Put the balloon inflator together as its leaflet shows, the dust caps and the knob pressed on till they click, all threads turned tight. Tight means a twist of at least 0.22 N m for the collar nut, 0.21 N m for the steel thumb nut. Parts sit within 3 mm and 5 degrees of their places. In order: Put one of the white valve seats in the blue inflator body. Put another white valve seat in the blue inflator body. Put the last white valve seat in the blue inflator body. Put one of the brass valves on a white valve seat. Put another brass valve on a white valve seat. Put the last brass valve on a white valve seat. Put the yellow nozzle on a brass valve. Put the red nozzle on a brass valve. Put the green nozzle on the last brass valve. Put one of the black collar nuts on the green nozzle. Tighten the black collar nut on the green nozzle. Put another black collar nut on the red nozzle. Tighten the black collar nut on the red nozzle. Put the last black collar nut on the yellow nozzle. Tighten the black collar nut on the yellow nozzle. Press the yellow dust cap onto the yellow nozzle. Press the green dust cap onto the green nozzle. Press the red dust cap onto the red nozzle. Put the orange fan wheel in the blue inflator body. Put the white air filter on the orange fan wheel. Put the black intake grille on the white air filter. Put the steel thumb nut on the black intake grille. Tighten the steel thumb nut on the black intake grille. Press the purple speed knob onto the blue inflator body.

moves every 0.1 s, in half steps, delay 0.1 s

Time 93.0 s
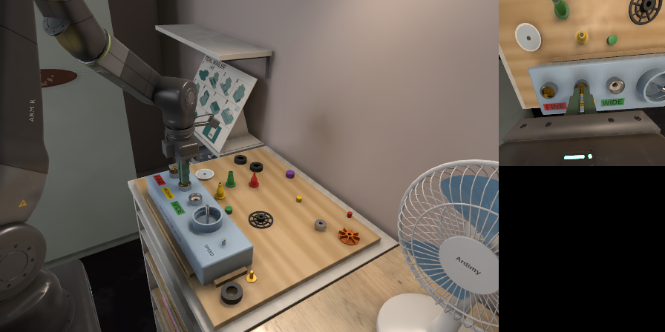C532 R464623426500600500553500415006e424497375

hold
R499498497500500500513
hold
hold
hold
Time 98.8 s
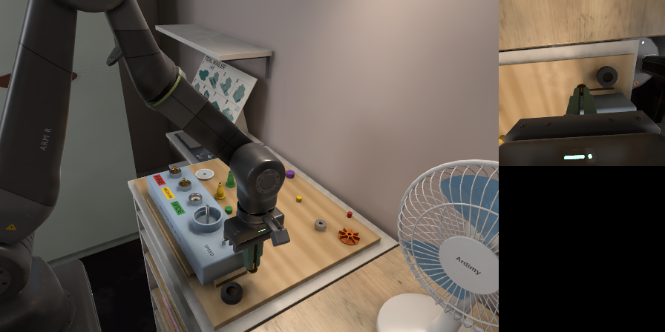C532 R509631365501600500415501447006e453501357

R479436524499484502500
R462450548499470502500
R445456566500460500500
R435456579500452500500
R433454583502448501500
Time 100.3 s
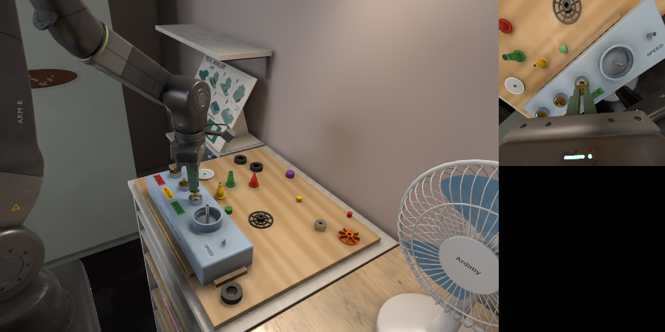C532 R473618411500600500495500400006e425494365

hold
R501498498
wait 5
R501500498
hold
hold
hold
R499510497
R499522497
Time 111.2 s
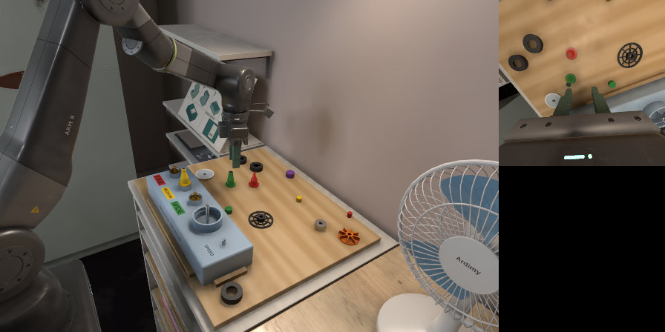C532 R499620446500600499523499403037e442510389

R569536539502498501500
R543532523
R518528510
R502516501
R499504497501500498500
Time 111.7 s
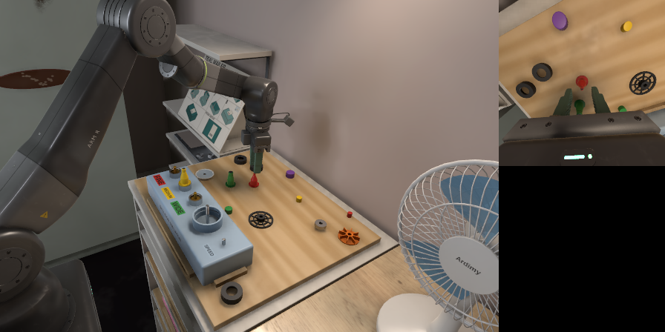C532 R512629454499600500523500403037e453523399

hold
hold
hold
R499512497
R499528496
R499542496
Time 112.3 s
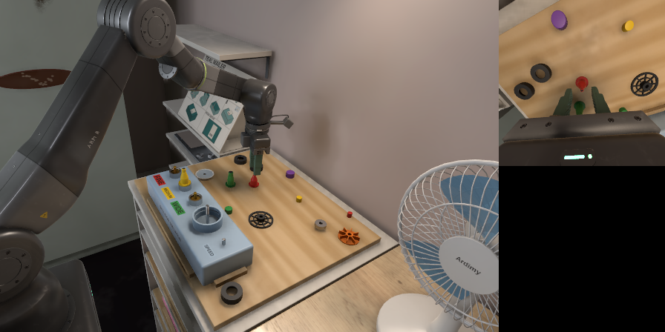C532 R512631454500600500523500403037e453524400

R499546497
R499542497
R499532497
R499516497
hold
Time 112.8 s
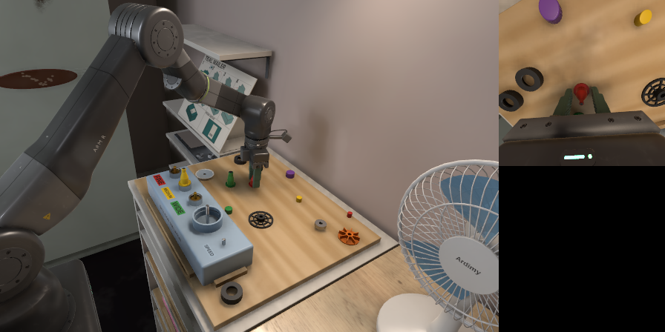C532 R512642454500600500523500403037e456528403

hold
R501498498500500500463
hold
hold
R499498497
hold
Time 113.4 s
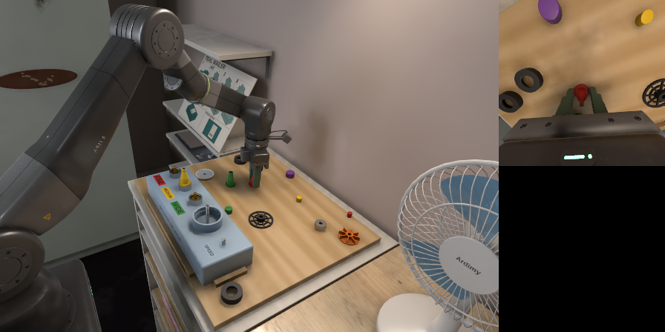C532 R512642454500600500523500403020e456529403

hold
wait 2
R497482497
R491464497
R469442491
R444428485
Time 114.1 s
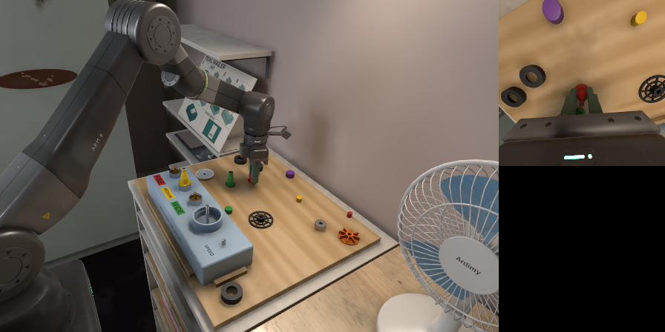C532 R511637453500600500523500403020e455527402

R422428479
R409438477
R400450476
R395458474
R395462474
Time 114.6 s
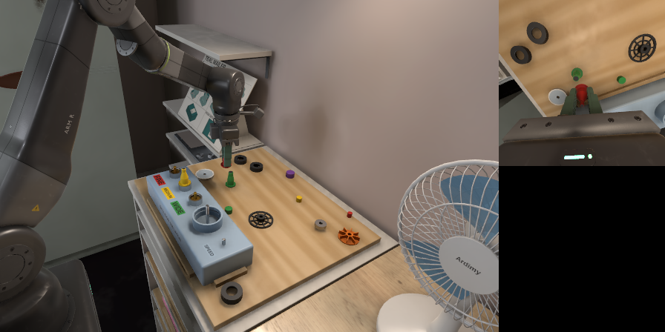C532 R488621448500600500523500403020e439510392

R395462474
R397464475
R403468475
R422480479
R444496485
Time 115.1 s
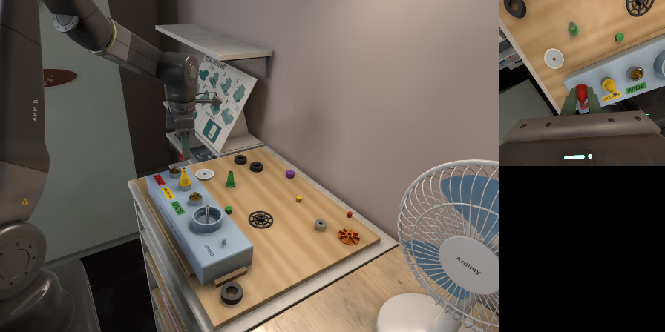C532 R461612442500600500523500403020e423499379

R469512491
R489522496
R499516497
hold
R499498497
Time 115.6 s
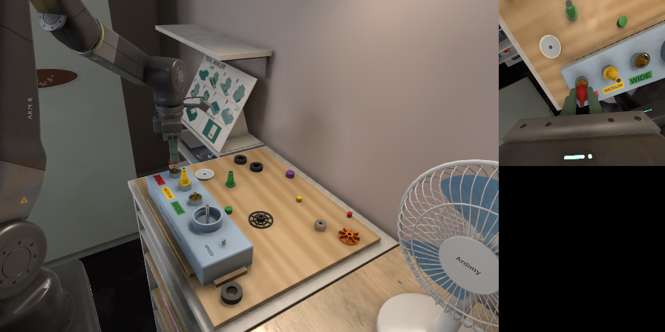C532 R455615441500600500523500403020e420498378

hold
hold
hold
R501510498
R501522498
R501530498
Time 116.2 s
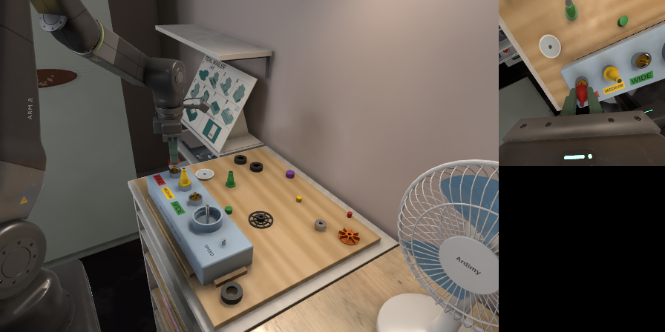C532 R455617441500600500523500403020e420498379

R501530498
R501526498
R501518498
hold
R499502497
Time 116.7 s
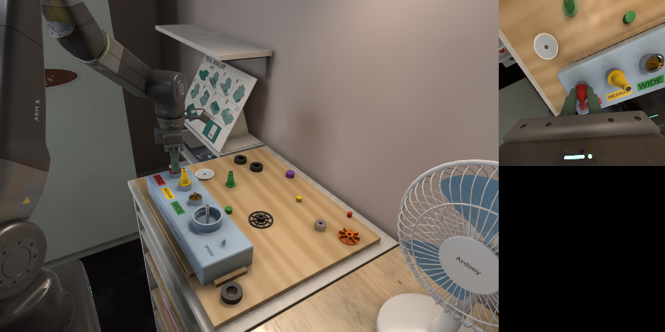C532 R455623441500600500523500403020e421500383

hold
hold
R499498497500500500515
hold
hold
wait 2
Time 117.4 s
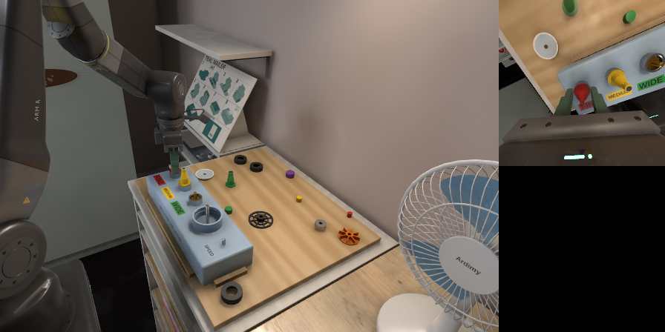C532 R455623441500600500523500403035e421501383

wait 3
R501482496
R501460496
R501440498
R504434499
R525454507
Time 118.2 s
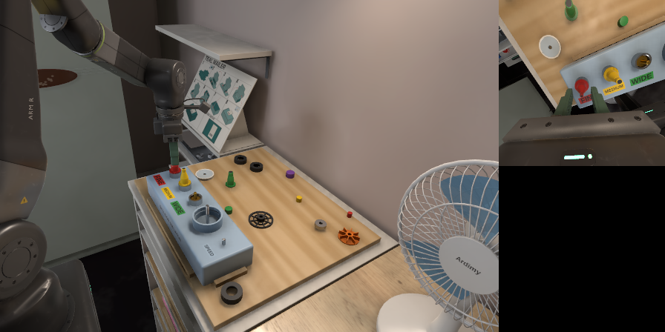C532 R455614441500600500523500403035e420498379

R550486513
R577518522
R596536527
R606546530
R606546530
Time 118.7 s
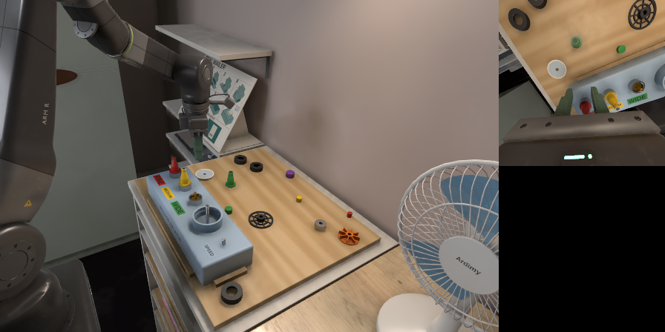C532 R474615446500600500523500403035e427502384

R596546527
R579544521
R549540513
R520532505
R503516499
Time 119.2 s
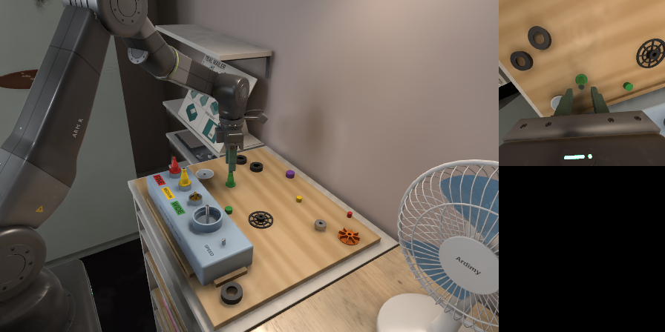C532 R494628453499600499523500403035e442515396

hold
hold
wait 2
R501514498
R501530498
R501542498
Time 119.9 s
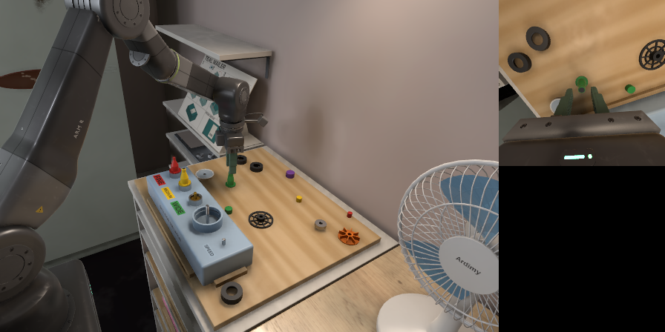C532 R494630453500600500523500403035e443516398

R499546497
R499542497
R499532497
R499516497
hold
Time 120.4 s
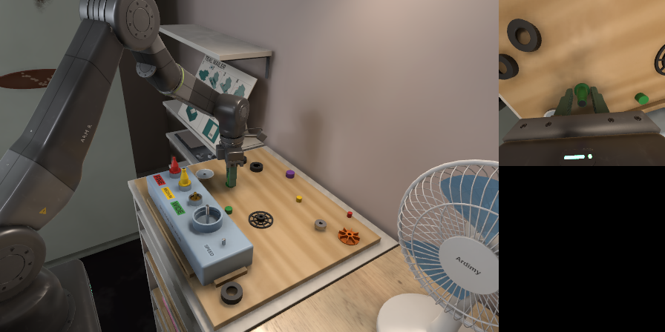C532 R494641453500600500523500403035e446522402

hold
R499498497503500499466
hold
R499498497500500500500
R501498498
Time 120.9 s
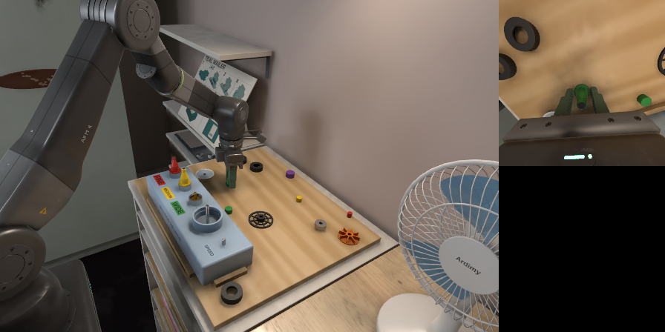C532 R494642453500600501523500403035e446522402

hold
hold
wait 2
R498482493
R494464485
R481450462
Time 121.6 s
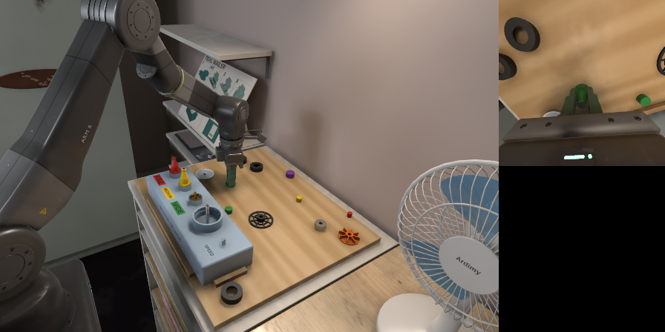C532 R494641453500600500523500403019e446521402

R469442438
R460438420
R457440411
R454440406
R454440406
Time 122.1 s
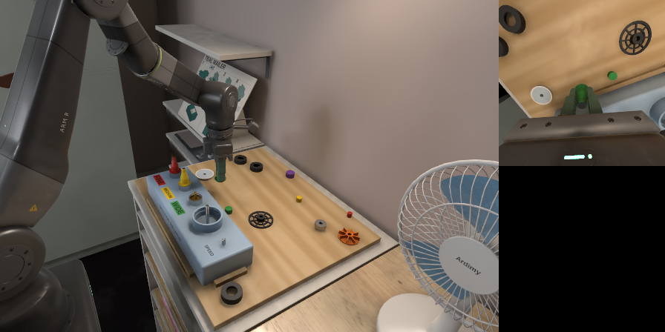C532 R486626436501600501523501403019e437506386

R457442411
R459448418
R466466433
R475486451
R486508472
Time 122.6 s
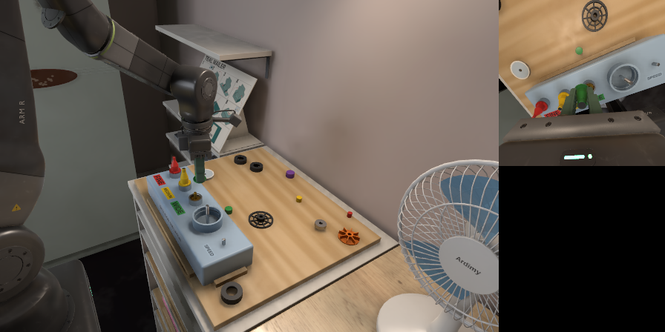C532 R475613414501600501523501403019e425494364

R494518487
R499516497
hold
hold
hold
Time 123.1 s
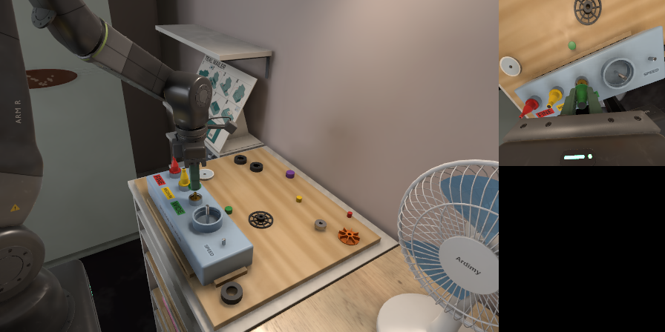C532 R473615411500600500523500403019e425493364

hold
R501510498
R501522498
R499530497
R498530499
R500524500
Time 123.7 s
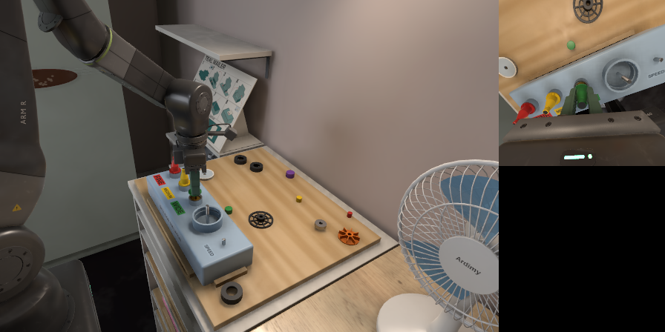C532 R473620411500600500523500403019e426494366

R501518498
hold
hold
R498500499
hold
hold
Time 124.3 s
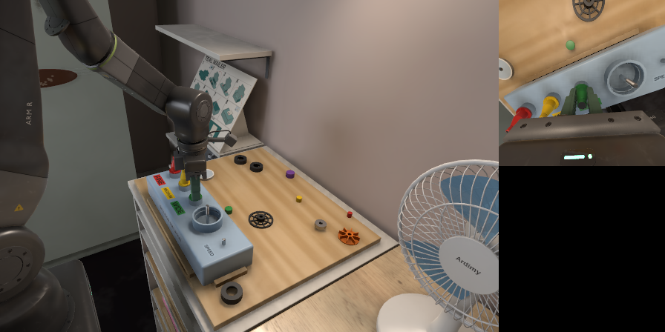C532 R473624411500600500523500403019e428496369

hold
R499500497500500500515
hold
hold
hold
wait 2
